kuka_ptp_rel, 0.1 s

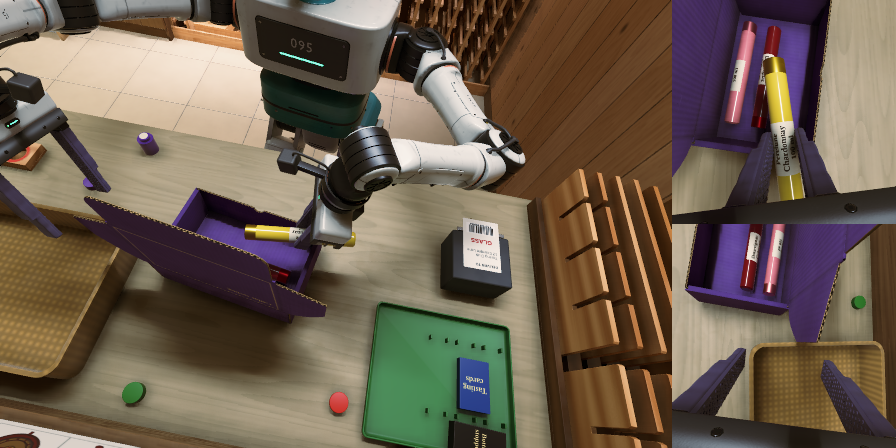R joints 107 30 -79 55 -79 98 -62, 616 -203 1042, 18 27 -94, 98 -1 19, 95. L joints 93 37 -66 86 -78 101 -21, 506 143 986, 3 -32 -95, -96 -28 7, 28. Torso joints 251. Base. Camera 770 248 1555, -47 -9 -88, -32 94 8

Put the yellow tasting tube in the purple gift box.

L: PTP_REL {A1 0.10, A2 -4.71, A3 -0.72, A4 -3.59, A5 -0.13, A6 0.15, A7 -2.95}
L: GRIP(0.2)
